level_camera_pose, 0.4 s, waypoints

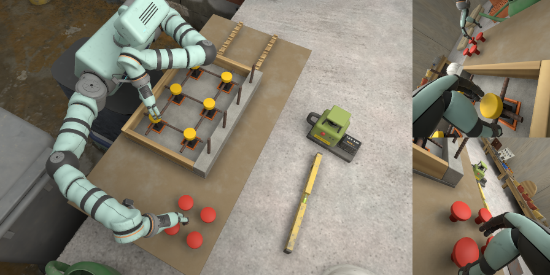R -110 943 196, 0 100 0, 96 0 28, 68, tips 13 -1 105, 18 80 106, 3 80 106. L -200 916 603, 5 100 6, -52 -2 85, 55, tips 13 -5 104, 17 -72 105, 4 -73 105. Base. Camera 1217, 0 88 47, 100 0 0
R473736299500600500596500528068t500500500i500500500m500500500 L450729401505600506448498585055t500500500i500500500m500500500 B500500500

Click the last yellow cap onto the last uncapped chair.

Rm500501500 L456728398503600505439498580054t500499500
